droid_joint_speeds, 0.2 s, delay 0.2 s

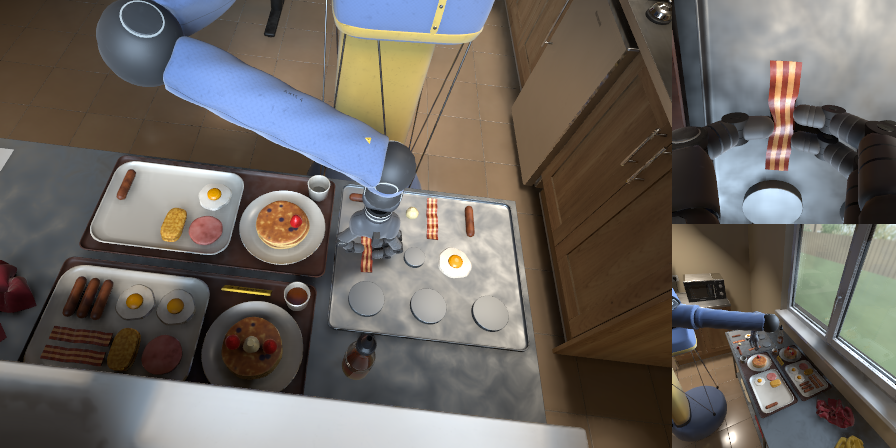R joints 86 29 -112 110 -68 -11 79, 639 -86 6, 0 2 -100, 0 100 2, 18, tips 0 -22 158, 15 18 160, -15 19 160. Torso joints 750. Base. Camera 1116 -227 938, -51 6 -86, -1 100 7

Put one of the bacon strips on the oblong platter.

[0.07, 0.02, 0.05, 0.09, -0.08, 0.06, 0.07, 0.94, 0.000, 0.006, 0.000, 0.000, -0.010, 0.000, 0.000, -0.006, 0.000, 0.000, 0.000, 0.000, 0.00]
